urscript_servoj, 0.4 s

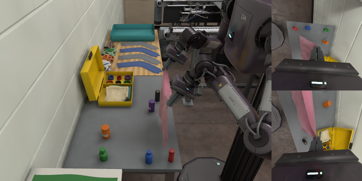R joints -10 30 -29 142 8 -93 -57, 391 -142 330, 52 -1 -86, 86 -1 52, 2. L joints 24 46 -70 139 68 -98 97, 395 140 330, 52 -1 -85, 85 -2 52, 2. Torso joints 928. Base. Camera 520 843 905, 2 -81 -59, -100 -1 -2
servoj([-0.1791, 0.5262, -0.4986, 2.4852, 0.1336, -1.6233, -0.9866]) # right
rq_move(251) # right
servoj([0.4210, 0.8051, -1.2212, 2.4327, 1.1953, -1.7087, 1.6929]) # left
rq_move(250) # left
set_torso([0.928])
set_base([0.000, 0.000, 0.0000])

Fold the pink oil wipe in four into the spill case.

servoj([-0.1964, 0.5120, -0.4909, 2.4867, 0.1394, -1.6308, -1.0043]) # right
rq_move(254) # right
servoj([0.4119, 0.8045, -1.2170, 2.4319, 1.2022, -1.7207, 1.6830]) # left
rq_move(253) # left
set_base([0.000, 0.000, 0.0001])
